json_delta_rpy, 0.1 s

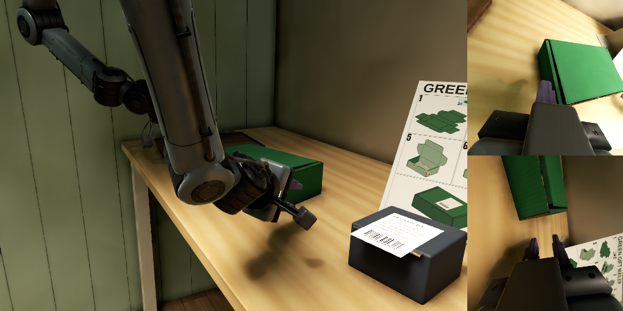R 380 -234 65, 80 44 -40, 42 6 91, 30. L 360 106 84, 72 -24 -65, -10 -97 23, 0. Base. Camera -12 -736 322, 46 85 -28, 88 -48 0

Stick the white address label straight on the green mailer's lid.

{"right": {"position": {"x": -10.9, "y": -17.5, "z": 4.1}, "rotation": {"roll": -0.2, "pitch": -1.5, "yaw": -1.7}}, "left": {"position": {"x": -0.7, "y": -2.9, "z": 9.2}, "rotation": {"roll": -0.6, "pitch": 3.6, "yaw": -0.3}}}
